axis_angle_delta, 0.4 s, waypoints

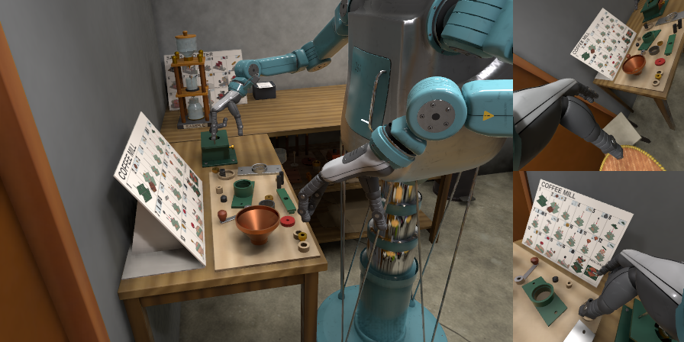R 448 -282 164, -5 42 -90, 100 9 -1, 48, tips 16 5 125, 15 91 128, 7 43 73. L 309 350 241, 0 0 -100, -86 50 0, 96, tips 15 12 123, 21 -106 124, 4 -106 125. Base. Camera 512 821 588, -12 -88 -46, -99 16 -5

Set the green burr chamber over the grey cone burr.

right position: -1.5 8.0 -5.7; rotation: -0.13 -0.21 -0.97 2.2; gripper: 5.2; thumb: 0.0 -0.6 -0.1; index: 0.0 0.4 -0.2; middle: 0.0 0.0 0.2
left position: 0.0 0.0 0.0
